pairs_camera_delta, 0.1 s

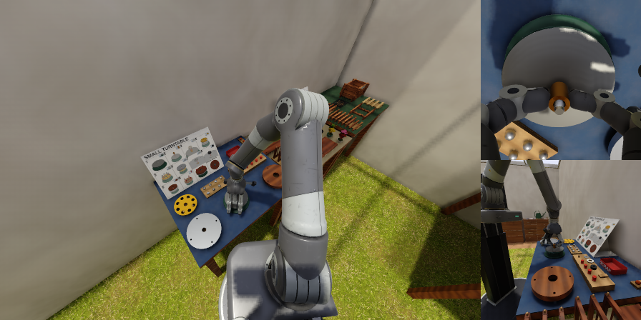R -23 209 930, -2 67 74, -10 73 -67, 17, tips 0 -23 157, 30 94 176, 0 17 160, -30 95 176. Base. Camera 1703, 0 -66 -75

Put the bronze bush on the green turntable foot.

position x=+0 y=+3 z=+3 rotation rx=+0.1 ry=+0.0 rz=+0.0 grip=-15 thumb thumb_x=+0 thumb_y=+4 thumb_z=-2 index index_x=+0 index_y=+0 index_z=+0 middle middle_x=+0 middle_y=-8 middle_z=-3 ring ring_x=+0 ring_y=+0 ring_z=+0 | base forward=+0 left=+0 turn_left=+0.0
